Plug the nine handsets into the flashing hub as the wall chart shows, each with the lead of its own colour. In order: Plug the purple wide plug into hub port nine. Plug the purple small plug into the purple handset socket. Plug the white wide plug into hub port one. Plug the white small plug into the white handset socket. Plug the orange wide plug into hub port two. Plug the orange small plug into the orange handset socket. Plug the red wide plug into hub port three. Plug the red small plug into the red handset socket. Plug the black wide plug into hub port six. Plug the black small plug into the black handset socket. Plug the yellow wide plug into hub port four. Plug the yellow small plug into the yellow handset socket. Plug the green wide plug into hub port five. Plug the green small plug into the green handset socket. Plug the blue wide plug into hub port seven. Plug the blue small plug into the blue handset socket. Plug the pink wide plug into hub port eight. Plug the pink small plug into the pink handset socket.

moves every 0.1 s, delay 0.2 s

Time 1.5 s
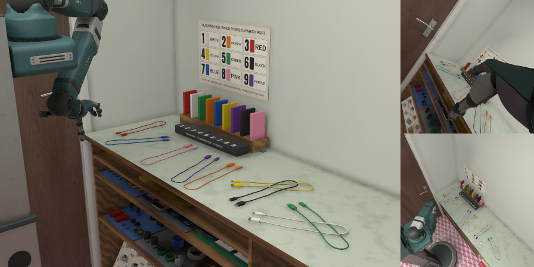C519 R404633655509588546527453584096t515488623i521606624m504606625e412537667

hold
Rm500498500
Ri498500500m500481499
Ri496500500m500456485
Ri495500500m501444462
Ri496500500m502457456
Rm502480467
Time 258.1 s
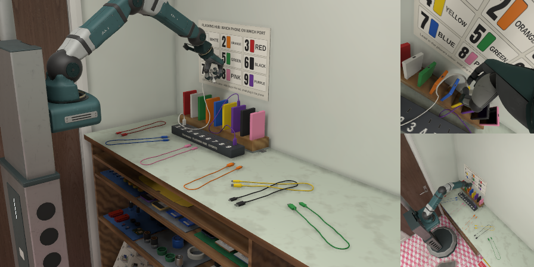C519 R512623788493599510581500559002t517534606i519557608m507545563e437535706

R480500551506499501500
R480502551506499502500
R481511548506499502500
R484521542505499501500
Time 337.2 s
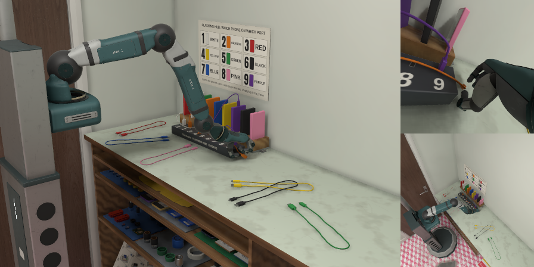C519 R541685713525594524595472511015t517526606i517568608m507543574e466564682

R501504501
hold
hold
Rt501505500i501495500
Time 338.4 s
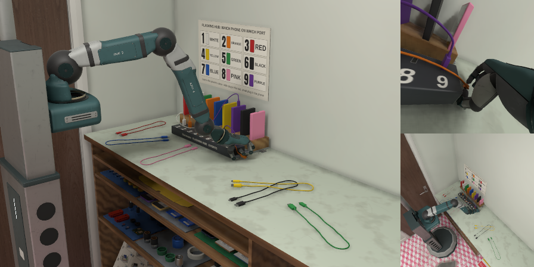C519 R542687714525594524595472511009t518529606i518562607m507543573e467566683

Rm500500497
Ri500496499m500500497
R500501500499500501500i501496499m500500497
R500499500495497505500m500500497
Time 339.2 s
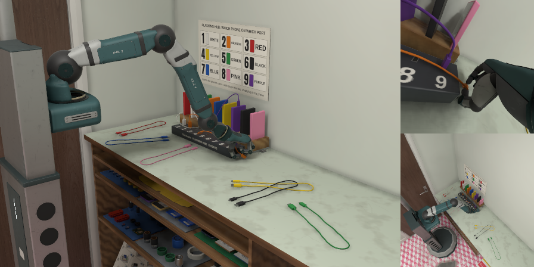C519 R542686713514598514596483520006t518531606i519561607m507543566e466563683

R500499500489491511500
R500499499489491511500
R500500499490491512500i500497500
R500500499490491512500t500501500m500500501
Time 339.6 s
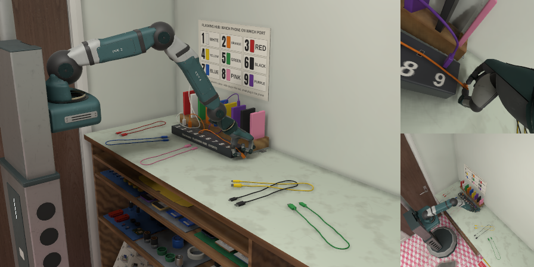C519 R541685713500600500595500532005t517532606i518560607m507544565e466562683

R499500499491490511500m500500502
R500498500491490511500t500501500i500499500m500500503
R500499500492490511500i500499500
R501499500492490512500t500505501i500496501m500499508
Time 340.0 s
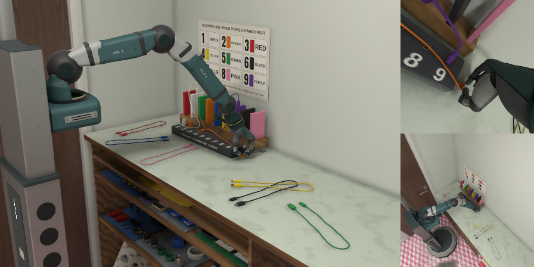C519 R540685711484597484587521544003t518533606i518558607m507544566e466564684

R500499499493490511500
R500499499496494507500i500496501
Rt500503500i501496500
hold
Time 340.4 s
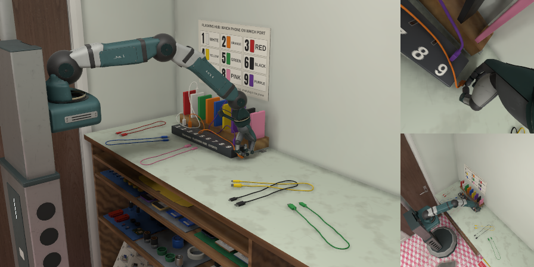C519 R540685711472591471575540552000t518537607i519554608m507543573e467572685

R500500500t500504499
Rt500504500
Rt500500499i500499499
Rt500501498i500497498m500500498
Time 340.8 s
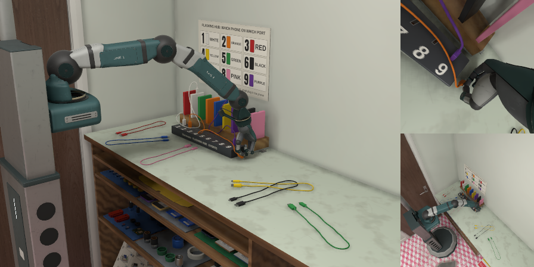C519 R540685711471591470575541553000t518539607i520552608m507543574e467573685

Rt500502498m500500497
Rm500500497
Rm500500497
R500499500m500500497
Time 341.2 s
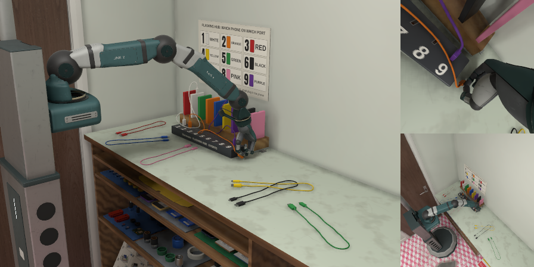C519 R540685711471591470575541552000t517539606i519551608m507543572e467573685

R501494498
R502489497500500499500t501502499
R502490497502499494500t501499500i500502500m499500501
R500494499503497488500t500494500i499508500m499500502
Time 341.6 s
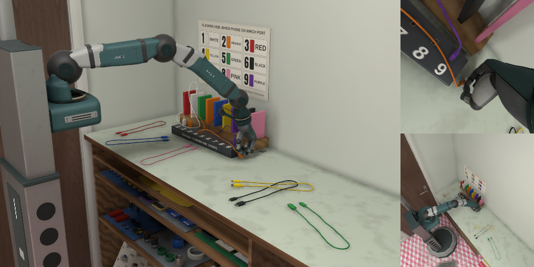C519 R540683710472591470575540552000t517540606i519551608m507543569e467572684

R498497500503495485500t500491500i499512500m499501504
R498498501503494484500t500492501i499511500m500501503
R498499501503495484500m500500502
R498500501503495484500t500498500m500500502
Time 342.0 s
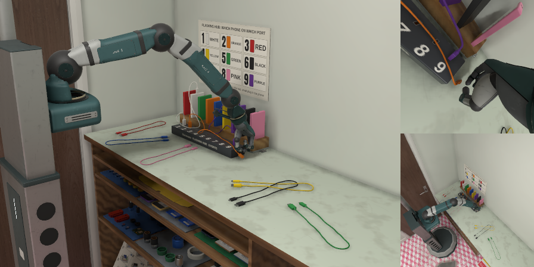C519 R541681710490596473578525558003t518533606i518560608m506544572e466563684

R498500501503495484500
R498500502503496484500m500500501
R498500502502496484500
R498500501502496483500
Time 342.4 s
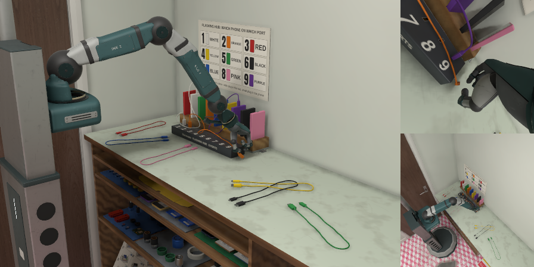C519 R541680711518596478576501565009t518530606i518564608m506544574e464557684

R498500501502496483500
R497501501502496484500
R497503501501497486500
R498505502501498489500
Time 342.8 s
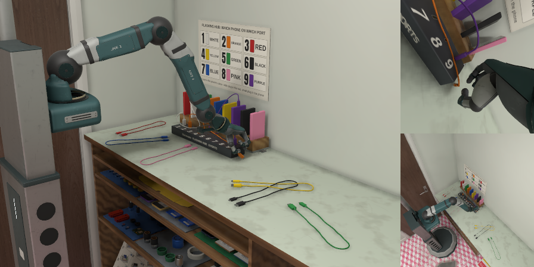C519 R541680712539590482571483568009t518530606i518564608m506544574e464557684

R499507502501498493500
R499508502
R498509502
R498508502
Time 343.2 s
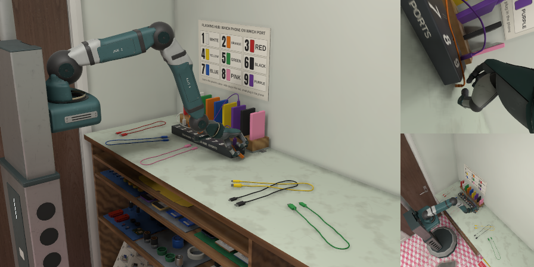C519 R541682712552584485566472570009t518530606i518564608m506544574e465562685

R499508502
R499508502
R499505501
hold
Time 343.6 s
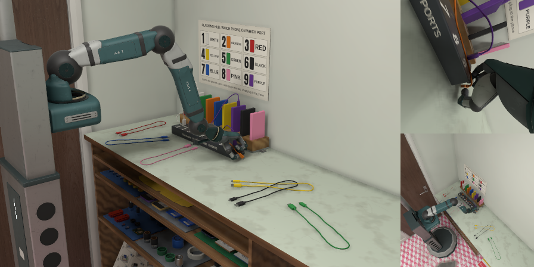C519 R540686713552584485565472570009t518530606i518564608m506544574e465565686

hold
Rt500505500i500495500
hold
Ri500495500
Ri500495500
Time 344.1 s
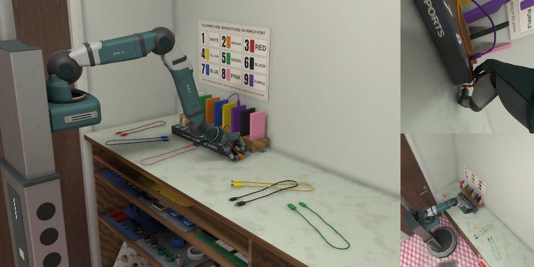C519 R540686713552584485565472570004t518533606i518561608m506544574e466566686

Ri501495500
Rt500497500i501495500
Rt500498500i500499499
Rt500501499i500499499m500500499
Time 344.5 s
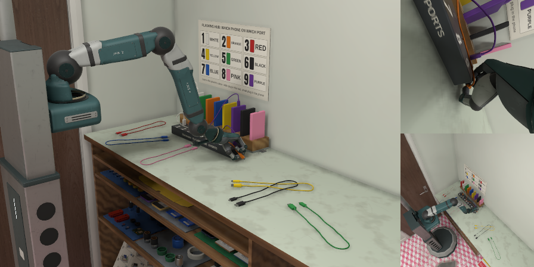C519 R540686713552584485565472570000t518535606i519557608m506544574e466566686

Rt500504499i500497498m500500497
hold
Rm500500497
Rt500503499m500500497
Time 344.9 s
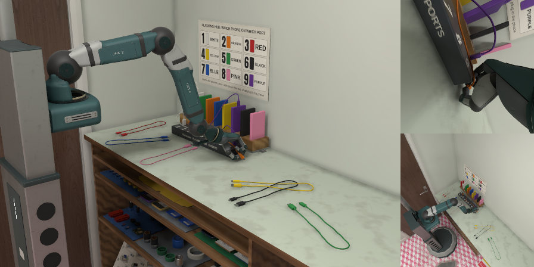C519 R540686713552584485565472570000t518535606i519555607m506544572e466566686

Ri500497499m500500497
Rm500500497
Rm500500497
R502499497t501504498i501496498m500500497
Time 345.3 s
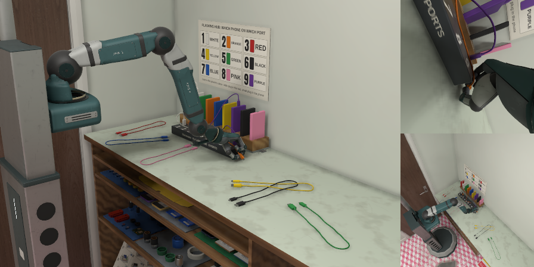C519 R540686713552584485565472570000t518536606i519555608m506544568e466566686

R505497492499502502500m500500497
R509496487499503505500t501505498i501495497m500500497
R511496483500505507500m500501498
R512497479500506510500m500501498
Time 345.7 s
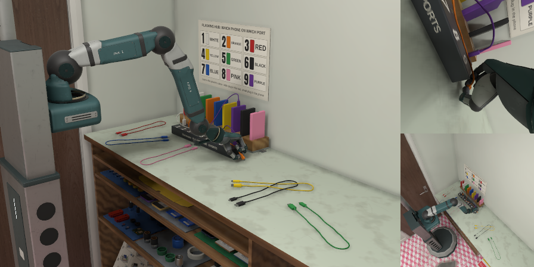C519 R541686711550585484567474570000t518536606i519554608m506544565e466566686

R512498477500508512500
R512497477501508513500
R511498478501508512500
R508500482501507510500
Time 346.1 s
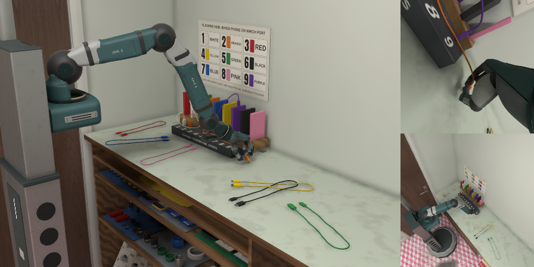C519 R546685701532593480578487561000t518536606i519554608m506545563e467562679

R505502489502506509500
R502503495503506507500
R499504499504507506500
R498504502506508506500
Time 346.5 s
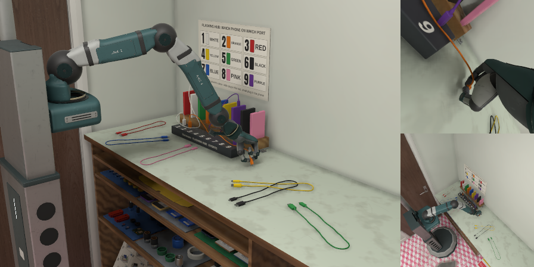C519 R548686696518596479584496554000t518536606i519554608m506545563e468562677

R497504504507510506500
R497504504508511505500
R497505503508511505500
R497504503508512504500
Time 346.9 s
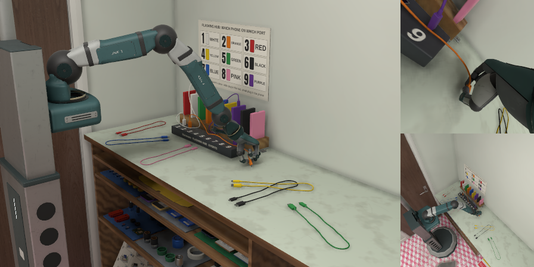C519 R547687697507599487591499542000t518536606i519554608m506545563e468563676

R498503502509512503500
R498499498507510502500
R499491492503506501500
R500486486501504500500
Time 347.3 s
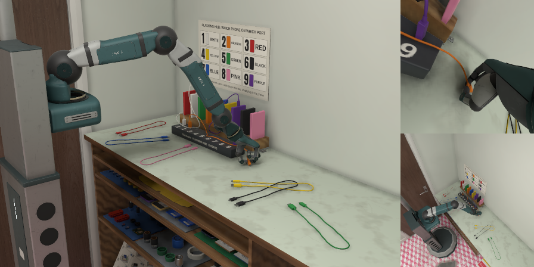C519 R546689699501600499597500526000t518536606i519554607m506545563e468564676

R500486479501505500500
R499490474502507501500
R499491472502508501500
R499492472502507500500
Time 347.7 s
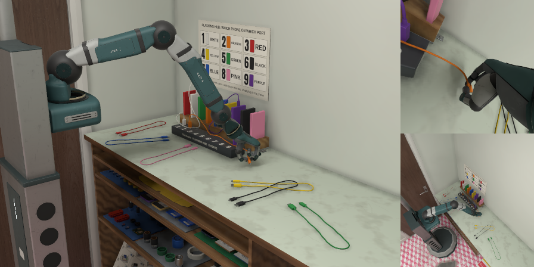C519 R545683690500600502599500516000t518536606i519554607m506545563e468558672

R499492472502507500500
R500494474502507500500
R502496479501505500500
R504499484500503501500
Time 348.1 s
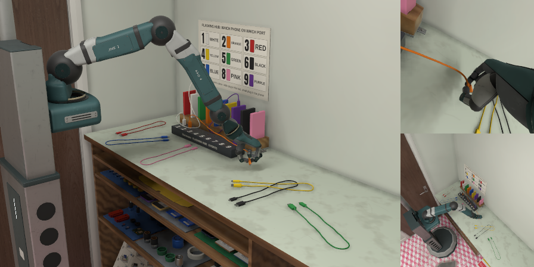C519 R545680680500600504600500506000t518536606i519554607m506545563e467555667

R505500488500502501500
R505500490500502500500
R505499490500502500500
R503500492
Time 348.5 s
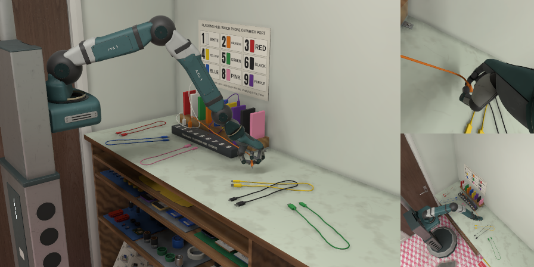C519 R546680674500600505600500502000t518536606i519554607m506545563e468555664

hold
hold
hold
R499502511499497500500
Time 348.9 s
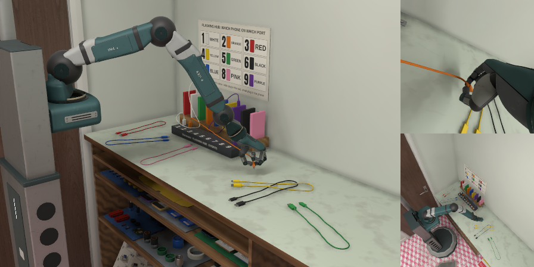C519 R547680672500600505600500500000t518536606i519554607m506545563e468555662

R497505522498493500500
R495507527497492500500
R495507526498492499500
R495507525498493499500
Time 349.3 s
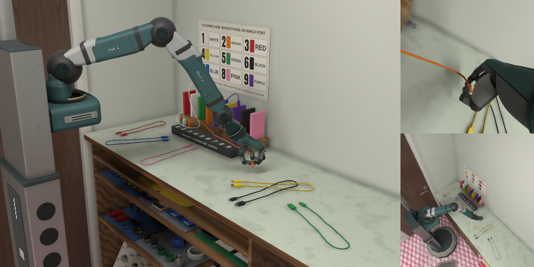C519 R547681677499600503600500507000t518536606i519554607m506545563e468556664

R495507522499494500500
R496507519499496500500
R496506515500497500500
R496506512500498500500
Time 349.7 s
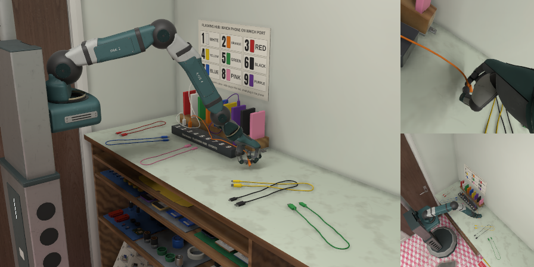C519 R545684687500600500599500517000t518536606i519554607m506545563e468558670

R496507511500498500500
R497507509
R498506507500499500500
R498506505500499500500
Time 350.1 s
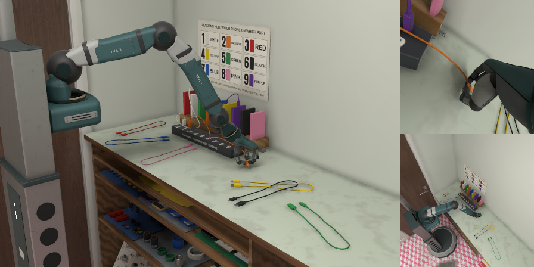C519 R543687692500600500598500520000t518536606i519554607m506545563e468560673

R498506504t500503499i500497499
R499504503t500501500i500499500
Rt500499500i500501500
Rt500497500i499503500
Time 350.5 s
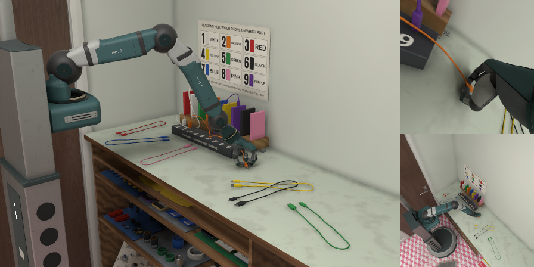C519 R542690694500600500598500521000t518536606i519554607m506545563e468563674

Rt500495500i499505499
Rt500491500i499513500m500499505
Rt500492502i499510500m500499506
Rt500496500m500500506
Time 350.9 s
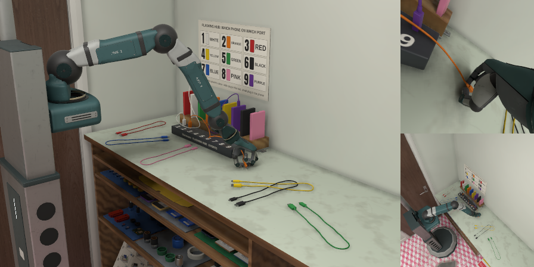C519 R542690694500600500598500521004t517532606i518558607m506545563e468563674

R500499500m500500506
R500494500t500501499m500500505
R500489499m500499505
R500485497
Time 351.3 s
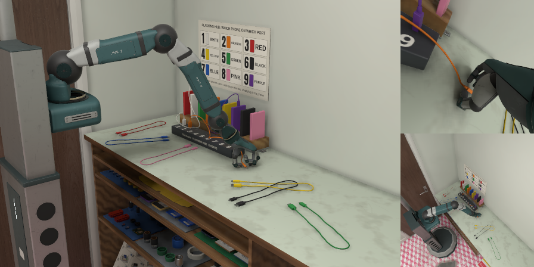C519 R542689694500600500598500521013t518527606i518567607m506544571e468562674

R501483494500501501500
R501482492500501502500
R501483493500501502500
R501490496
